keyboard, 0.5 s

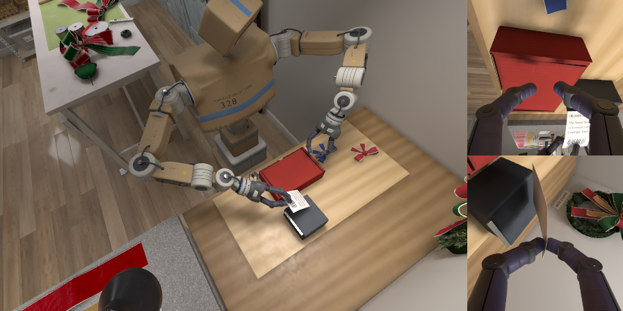R 94 779 271, 90 38 -22, 43 -87 25, 0, tips 0 -7 145, 0 6 146. L 232 822 488, -36 86 -36, 67 -3 -74, 20, tips 0 19 146, 0 -18 146. Base. Camera 1827, -10 85 52, 99 12 0

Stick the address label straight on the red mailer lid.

R> d13 f8 w111
